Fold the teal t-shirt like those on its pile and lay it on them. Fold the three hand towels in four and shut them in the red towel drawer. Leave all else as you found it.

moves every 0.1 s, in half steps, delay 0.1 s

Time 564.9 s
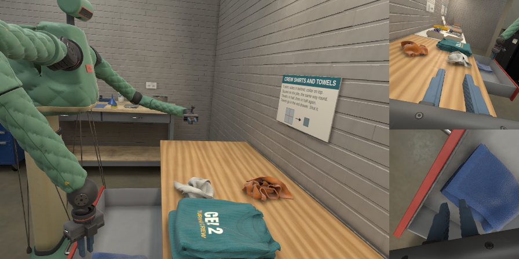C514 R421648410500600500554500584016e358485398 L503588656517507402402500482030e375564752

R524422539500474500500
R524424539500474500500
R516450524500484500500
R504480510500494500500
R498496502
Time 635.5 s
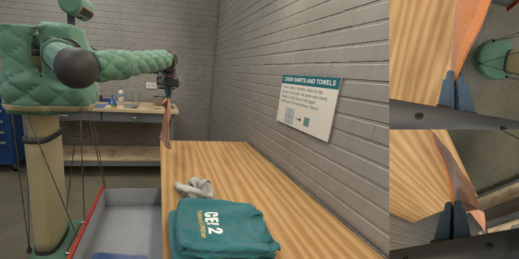C514 R467536560498587550400494507003e413502420 L453552656505594467401500485003e376496776

R478526500501480496500 L475490508521500503500
R480524499501482496500 L477490508521502503500
R482522499501484496500 L481488507521502505500
R484518499499484496500 L483488505521500505500
R488510500 L488492502
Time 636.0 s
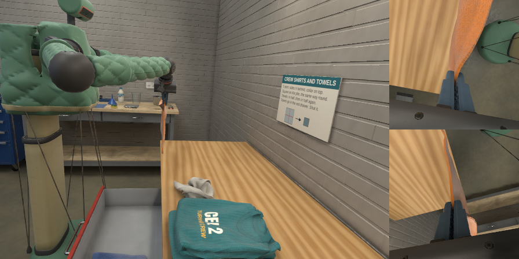C514 R462544559494586550401499490003e411505418 L448550658502599485401500486003e381493774

hold
L494498503
L496498503500502500500
L496498503
hold
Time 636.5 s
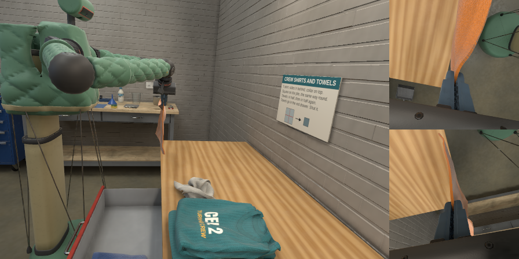C514 R461546559492587549401499486003e411505418 L447549658501600491401500485003e383492773

hold
hold
R498498502
R499498504e513498508
L496498501
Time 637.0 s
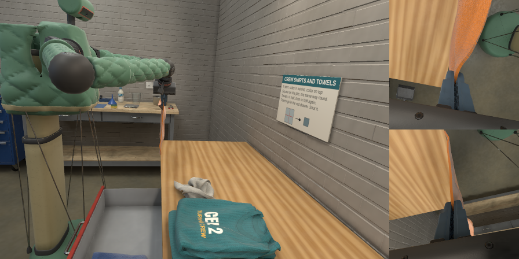C514 R461546559492587549401499486003e411505418 L447549658501600491401500486003e383492773

hold
L498498500
L498498500
hold
hold
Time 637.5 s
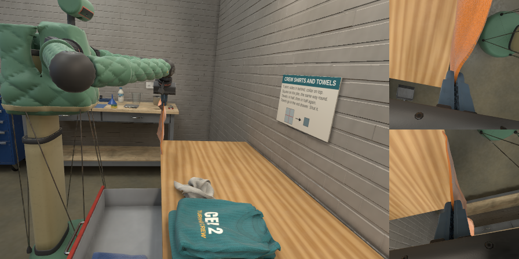C514 R461546560492587549401499486003e411504419 L447550658501600491401500486003e383492772

R496496503
hold
hold
R498498500
hold
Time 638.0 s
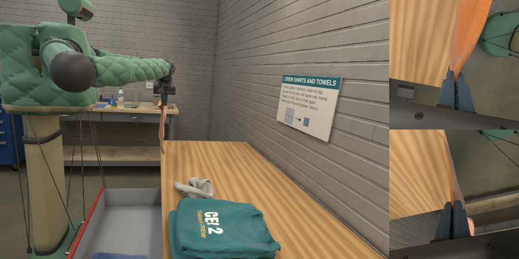C514 R461546560492587549401499486003e412504419 L447550658501600491401500486003e383492772

hold
hold
hold
hold
hold
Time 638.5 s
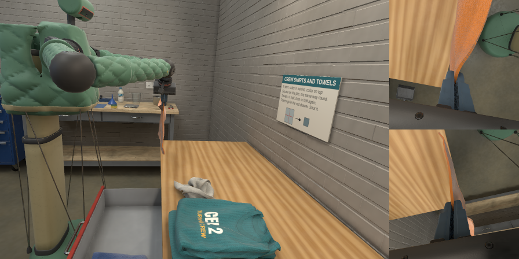C514 R461546560492587549401499486003e411504419 L447550658501600491401500486003e383492772

hold
hold
hold
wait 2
R483516497 L484514501
R473534494 L472530500e494512503
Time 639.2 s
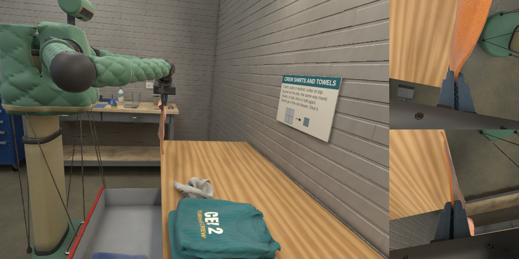C514 R461546560492587549401499486003e411504419 L447550658501600491401500486003e383492772

R468546493 L466540501e492512503
R472544492 L472538502e492518503
R479548493 L478544502e498522500
R485548496 L486546500
R490554500 L490550502500500502500
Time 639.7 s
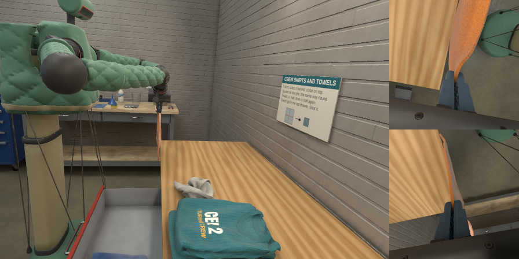C514 R455557558493587549401500486003e407506416 L440560658501600491401500486003e380495774

R496552501498500502500 L494550501
R494558501499498504500 L494558501501500504500
R494558501499498504500 L494560501499502504500
R494558499499500504500 L494558499499502504500
R496556501499500504500 L496558501499500504500
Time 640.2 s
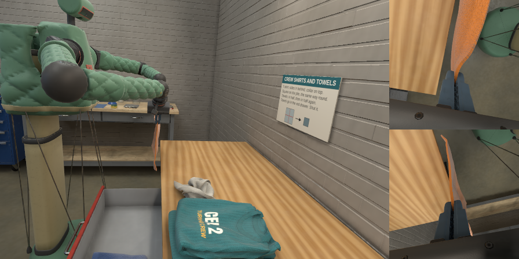C514 R454572558490587549401497485003e406512417 L439574658498600491401497486003e381502773

R504554501497500507500e523522519 L507554503499500508500e520522487
R517554503498500511500 L515554504500500510500e528518483
R531550505498500512500 L529550505498500512500
R539544506496500511500 L539544506498500512500
R546532507496500511500 L546534507498500512500
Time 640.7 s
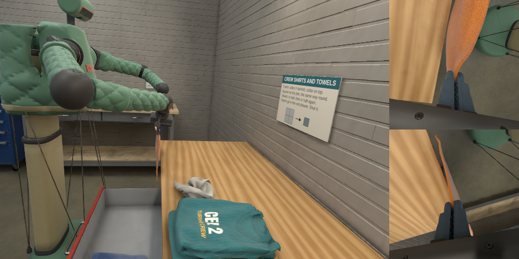C514 R457587558483586548402489485003e411518421 L442589658490599490402489486003e385508770

R548526509496500513500 L548526509498500512500
R554518510496500511500 L552518510498500511500
R558516511496500511500 L558514509498502511500
R560514511496498513500e555518550 L560514511500502512500
R562518510496500513500 L562518510500500512500e554508461
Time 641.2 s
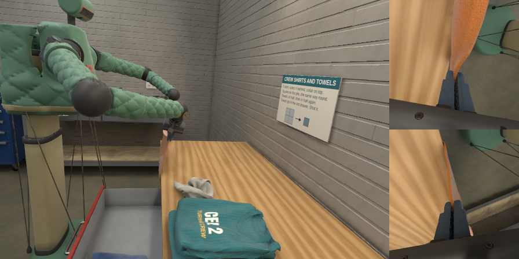C514 R472595560474586545403478486003e421524430 L456597660480597488403478486003e393512765

R564520510496500511500 L562522510498500512500
R560522509496500511500 L560522509498500512500
R558526509498500512500 L558526509498500512500
R558528511498500512500 L558528511498500512500
R556530511496500511500 L556530509498500512500
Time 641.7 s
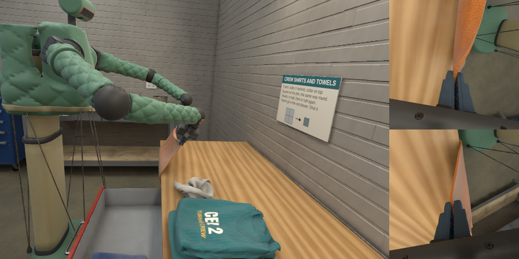C514 R488601563464583542407466486003e432528441 L473603663468594486407466487003e404515756

R556528511496500511500e550522569 L556530509500500512500
R558530509496500511500e550518571 L556530509500500510500
R558530509497500509500 L556532509499500508500
R556532509497498509500 L556532509499500508500e549526439
R554532510497498509500 L554532510499500508500e554526433
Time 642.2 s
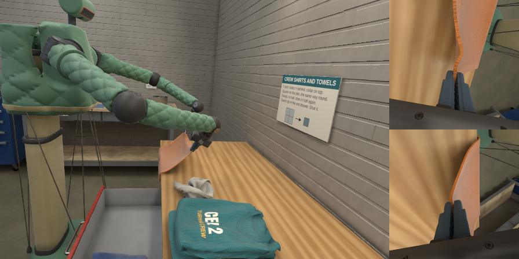C514 R505610565455580540411456487003e442533456 L489612665458590485411456488003e414521745

R554530510497500509500 L554528510499500508500e552526431
R550528508497500507500 L550528508499500508500e545530430
R546522507497500507500 L546522507499500508500e545530428
R544518507497500507500 L544520507499500506500e545528426
R542518507497500507500 L541518506499500506500
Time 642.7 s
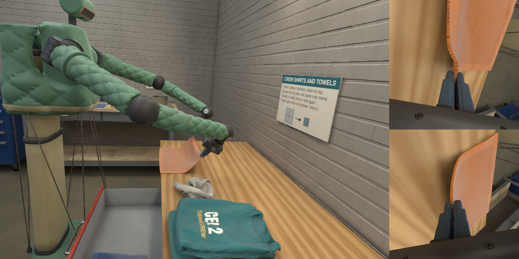C514 R519618567448577538415449487003e450538472 L503621667451586484415449488003e424526732

R540516508497500505500 L539516506501500506500
R537514506497500505500 L535514506501500506500
R533510505499500504500 L532510507501500504500
R519504505499500504500 L519504503
L506500501500500502500
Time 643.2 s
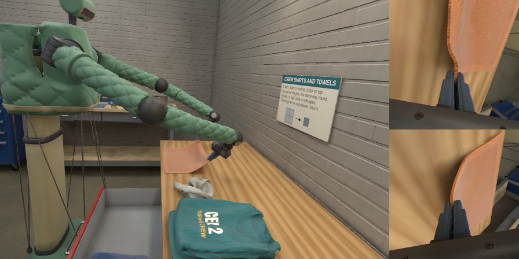C514 R530623569444574537418444488003e456540486 L514625669446583483418444488003e432530719

hold
hold
R498496500 L496496503
R500498500
L498498502
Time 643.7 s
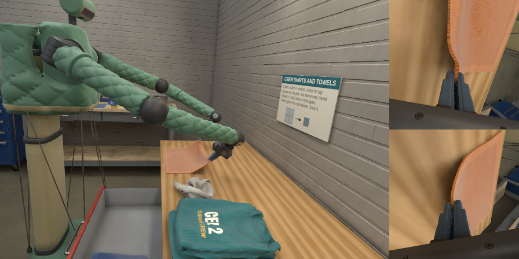C514 R531623569444574537418444488003e456541488 L515626669446582483418444488003e432531717

L499498504
hold
hold
hold
hold
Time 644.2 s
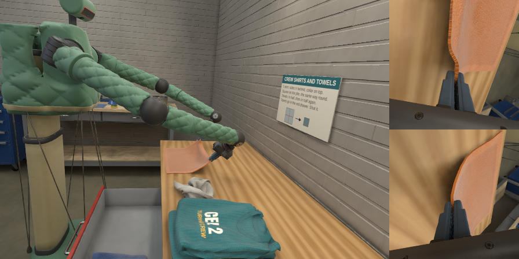C514 R531624569444574537418444488003e456541488 L515626669446582483418444488003e432531717

R494496501 L496494501
R480486499501498492500 L480486499501500494500
R463476496501498484500 L463476498502500486500e482484539
R450470492501500482500e478488441 L449470496503500479500
R446470492501500482500e479486445 L446470494503500479500
R448472492502500477500e475488445 L447474496503500479500
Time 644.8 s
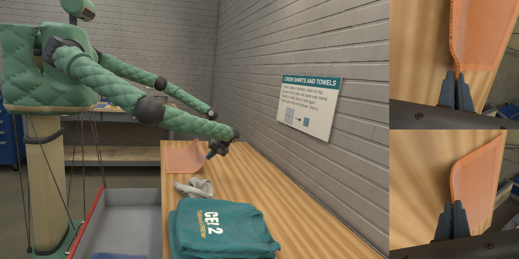C514 R525620569450579536413452487003e452538476 L510622668454587485413452487003e427526729

R448476494504500473500e468492440 L449476496502500475500
R446480492506500473500e466492441 L446482494503500471500
R444484493506500473500e465492443 L444488495503500471500
R444490493505500471500 L445490497503500471500
R442496495505500471500 L442496495503500471500
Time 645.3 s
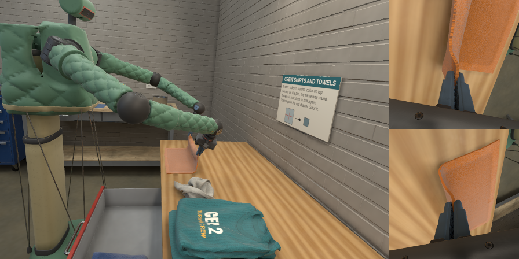C514 R511615567469587539405473486003e442533456 L496618667475596488405473486003e414520746

R440500493503500471500 L442500495503500471500
R442500493504500473500 L445502497504500473500
R446506494504500473500 L447508496504500473500
R448516494502500475500 L449516496504500475500
R452524493500500476500e474504476 L451524496502500475500
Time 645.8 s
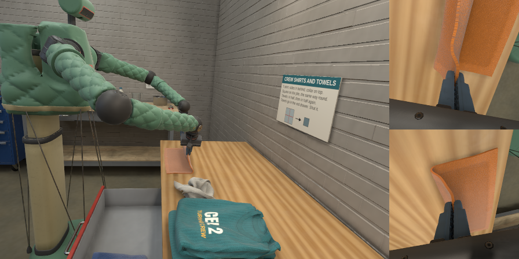C514 R497616565492590542401498485003e430532442 L482618666500600491401498486003e401519758

R453530495500500476500e476506479 L455528497502500475500
R457532495500500478500 L457532497502500477500
R459532494501500480500 L461532496503500479500e481520507
R463532494501502480500 L463534496503500481500
R467532495499502480500 L467534495503500481500
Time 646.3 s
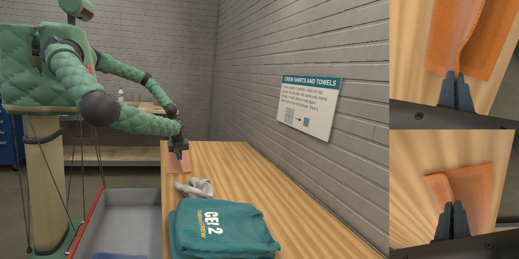C514 R485624564510590543403518485003e422533435 L471626665520598493403518486003e391523763

R477522498 L479520497502500488500
hold
R498498500500500498500 L498498502
hold
L498498500
